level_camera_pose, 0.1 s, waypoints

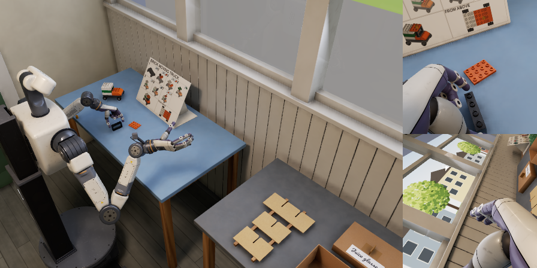R -106 1043 1262, 70 -36 62, 66 -1 -75, 96, tips 15 -12 123, 21 106 124, 4 106 125, -13 107 122, -28 104 102. L -536 1367 1727, 28 89 -36, -78 0 -62, 50, tips 15 -2 125, 15 -91 126, 6 -43 74, -10 -41 66, -21 -39 60. Base. Camera 1410, -1 65 76, 100 2 0
R473761565570464562566499425096t500500500i500500500m500500500r500500500l500500500 L366842682528589464422500438050t500500500i500500500m500500500r500500500l500500500 B500500500

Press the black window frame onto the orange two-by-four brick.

R473761566569464562567499425096 L366843682528589465422500438044t500495500i500503500l500500498
